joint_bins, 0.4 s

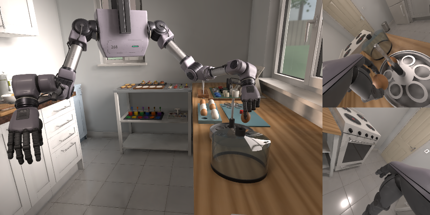R joints 22 23 85 23 -71 -2, 592 -424 986, 0 0 -100, 100 0 0, 96, tips 15 -12 123, 26 105 124, 5 106 125, -16 106 122, -40 102 103. L joints 28 29 74 50 -74 -47, 588 444 969, 4 6 -100, -80 60 0, 22, tips 14 -21 124, 23 -71 125, 5 -45 63, -12 -42 56, -28 -40 51. Torso joints 575. Base. Camera 1282 -264 1276, -90 35 -27, 37 93 -4

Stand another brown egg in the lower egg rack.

128 128 128 128 128 128 255 128 128 128 128 128 128 128 128 128 128 128 128 128 128 128 153 108 86 120 127 83 19 128 128 128 128 128 128 128 128 128 128 128 128 128 128 128 128 128 128 128
